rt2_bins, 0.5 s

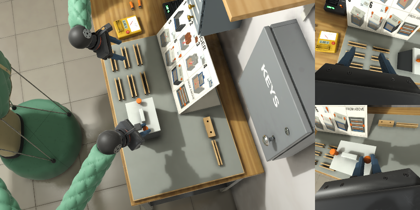R 744 -283 162, 59 37 -72, 53 -85 0, 20. L 674 64 191, 63 8 -78, 12 -99 0, 69. Camera 796 -669 1499, 1 34 -94, 99 -11 -3

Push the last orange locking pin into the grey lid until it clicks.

0 128 128 124 128 128 128 255 128 128 128 128 128 128 95
